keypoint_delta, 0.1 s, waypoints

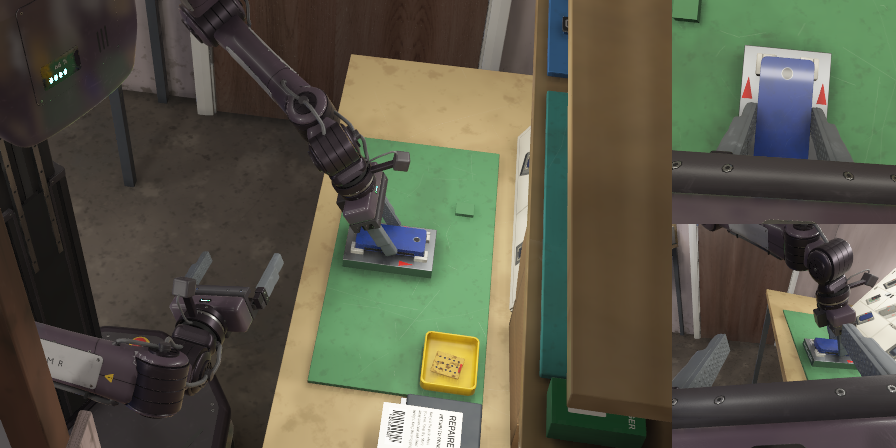R -110 1193 1010, 32 7 94, 90 -32 -28, 110. L 128 1317 1180, 48 87 -7, -15 0 -99, 51. Base. Camera 1369, 2 74 67, 100 -3 0

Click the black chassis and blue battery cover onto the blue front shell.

R501501500 L501499500495501485500501515 B500500500
